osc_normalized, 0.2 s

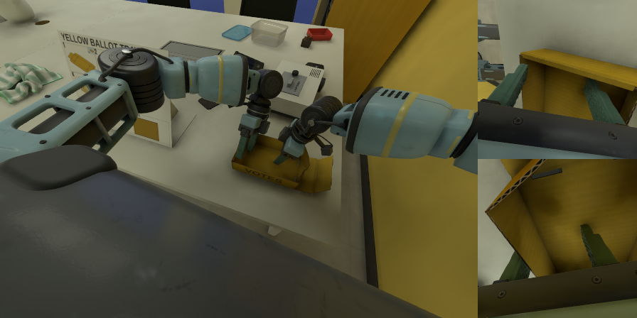R 543 20 767, 3 28 -96, -100 -6 -4, 62. L 486 128 796, -55 4 -83, 83 -11 -55, 77. Camera 197 27 1228, 49 21 -85, 40 -92 0

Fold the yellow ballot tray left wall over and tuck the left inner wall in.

[-0.002, -0.004, -0.006, 0.000, 0.000, 0.000, -0.12, -0.005, 0.032, 0.014, 0.000, 0.003, -0.013, -0.40]
